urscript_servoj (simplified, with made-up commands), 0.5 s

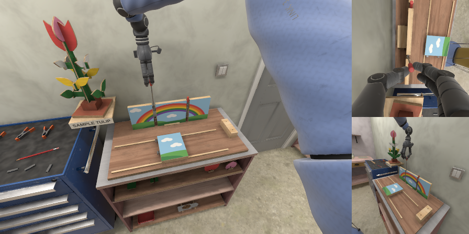R joints 125 2 -128 70 -74 47 -34, 886 18 348, -7 -4 -100, -99 -8 7, 11, tips 0 -13 176, 15 14 176, -15 28 178. Torso joints 678. Base. Head -9 39. Camera 142 -15 687, 77 -12 -63, -15 -99 0
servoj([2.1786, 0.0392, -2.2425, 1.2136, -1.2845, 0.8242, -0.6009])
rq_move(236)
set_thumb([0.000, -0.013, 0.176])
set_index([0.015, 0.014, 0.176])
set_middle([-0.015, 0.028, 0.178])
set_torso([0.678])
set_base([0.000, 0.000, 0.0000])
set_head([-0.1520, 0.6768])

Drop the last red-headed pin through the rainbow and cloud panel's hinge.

servoj([2.1310, 0.0600, -2.2242, 1.2475, -1.2516, 0.7593, -0.5582])
rq_move(255)
set_thumb([0.000, -0.005, 0.173])
set_index([0.015, 0.006, 0.174])
set_base([0.000, 0.000, 0.0004])
